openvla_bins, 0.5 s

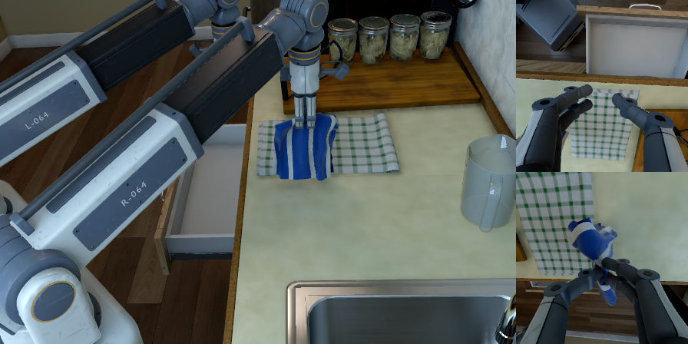R 96 -107 1112, 7 72 69, -3 70 -72, 0, tips 0 -6 143, 12 8 145, -12 8 146. L -58 -178 1254, 7 79 61, 4 -61 79, 26, tips 0 23 145, 12 -21 147, -12 -21 146. Camera 1693, -7 -79 -61

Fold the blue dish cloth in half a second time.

129 195 125 157 128 127 1 128 128 128 128 128 128 128 128 128 128 128 128 128 128 128 53 128 128 128 128 128 128 128 128 128
